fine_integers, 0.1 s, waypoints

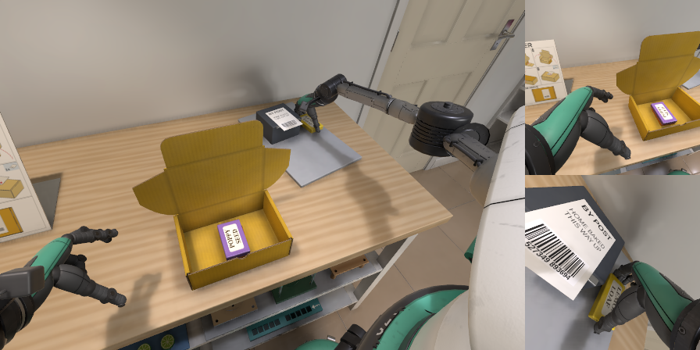R 668 -517 32, -3 -21 -98, 100 -9 -1, 93, tips 16 -12 123, 21 96 126, 4 95 125, -13 94 122, -28 92 108. L 455 219 187, -7 -57 -82, -97 24 -8, 96, tips 15 12 123, 24 -106 124, 6 -107 125, -10 -40 66, -21 -39 60. Base. Camera 152 179 614, 51 -48 -72, -66 -75 3
66781,-51681,3171,22122,20168,-2420,9281,1584,-1244,12288,2058,9616,12624,387,9458,12538,-1258,9424,12181,-2768,9195,10827,45509,21933,18660,16030,-21119,5922,9600,1492,1235,12296,2358,-10575,12430,584,-10660,12550,-957,-3970,6617,-2111,-3890,6013,0,0,0

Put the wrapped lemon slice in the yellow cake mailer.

66764,-51656,6084,22147,20142,-2417,7800,1461,-246,12544,2065,9483,12639,403,8772,12529,-1255,9243,12162,-2775,9159,10860,45468,21956,18699,15989,-21160,5950,9600,1496,1235,12300,2376,-10613,12378,590,-10678,12547,-959,-3967,6691,-2079,-3850,6032,77,-71,5
